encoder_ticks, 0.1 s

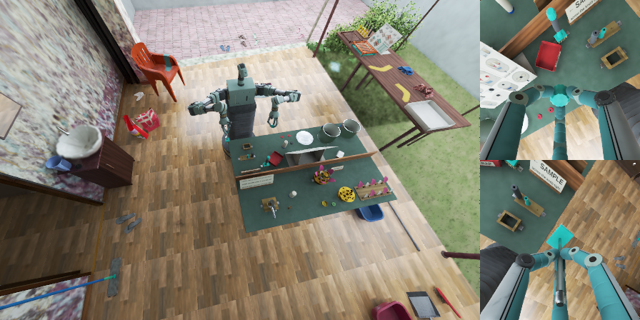R joints 107 51 -78 120 -130 118 -66, 487 -229 350, 42 4 -91, 9 -100 0, 2, tips 0 -9 146, 8 4 146, -8 4 147. L joints 108 52 -80 121 -129 115 -65, 485 229 343, 42 -4 -90, -10 -100 0, 24, tips 0 19 146, 17 -9 146, -19 -11 145. Torso joints 373. Base. Camera 1392 -296 1570, -44 10 -89, 19 98 2
3265,2629,1165,3411,565,3389,1293,2,0,-9,146,8,4,146,-8,4,147,3272,2639,1142,3427,577,3357,1313,24,0,19,146,17,-9,146,-19,-11,145,373,0,0,2048

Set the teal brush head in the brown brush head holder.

3253,2586,1161,3407,544,3417,1390,1,-1,5,138,-8,-4,136,9,-8,135,3215,2660,1171,3437,603,3307,1334,21,-2,-11,127,-19,12,113,18,11,114,373,0,0,2048
